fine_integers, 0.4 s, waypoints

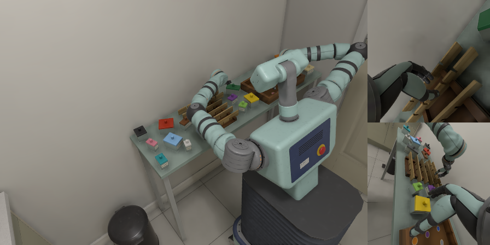R 423 -272 131, 0 0 -100, 70 72 0, 81, tips 13 -10 103, 20 88 104, 5 90 105. L 646 -47 65, 0 14 -99, -100 1 0, 26, tips 13 -20 105, 20 -59 105, 5 -58 105. Base. Camera -304 648 978, 65 -35 -68, -57 -81 -13
42289,-27182,13075,11814,29088,13,8060,1279,-1011,10337,1990,8846,10447,533,8954,10525,64642,-4717,6457,-21419,21554,1512,2581,1281,-2026,10468,1988,-5885,10518,531,-5850,10522,0,0,0

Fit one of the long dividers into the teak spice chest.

42395,-27180,13109,11815,29088,6,5190,1292,825,10430,1979,6974,10570,528,7129,10528,64363,-4766,4457,-21420,21553,1512,1049,1287,-2920,10472,1989,-5116,10524,531,-5004,10531,15,80,-6
